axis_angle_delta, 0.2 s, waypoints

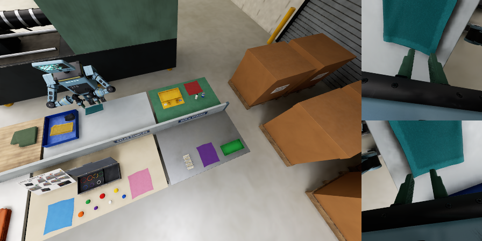R 263 -97 65, 27 2 -96, 96 2 27, 32. L 257 137 63, 27 2 -96, -96 -4 -27, 28. Base. Camera 1795 912 1829, -40 20 -90, 35 93 6

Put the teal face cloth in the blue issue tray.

right position: 0.1 1.3 1.6; rotation: 0.11 0.40 -0.91 11.5; gripper: 3.6
left position: 0.7 2.1 2.2; rotation: 0.03 0.95 -0.30 4.9
base: 0.0 0.0 0.0
